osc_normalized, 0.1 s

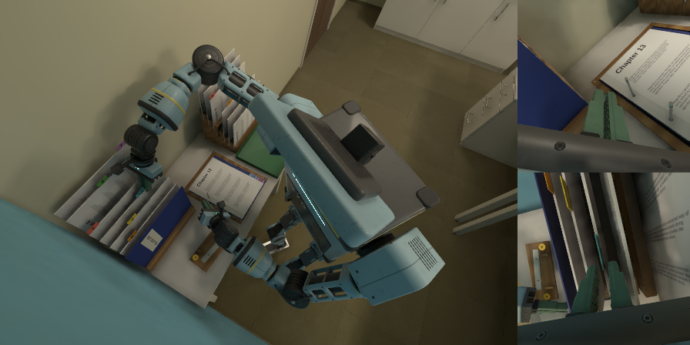R 541 -328 305, 29 18 -94, 56 -83 2, 14. L 372 -260 120, 10 -89 -44, -80 19 -57, 4. Base. Camera 402 169 1126, -26 -41 -87, -89 44 6

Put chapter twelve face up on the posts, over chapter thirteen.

[0.021, 0.014, -0.046, 0.000, 0.000, 0.000, 0.75, 0.000, 0.000, 0.000, 0.000, 0.000, 0.000, 0.88, 0.000, 0.000, 0.000]
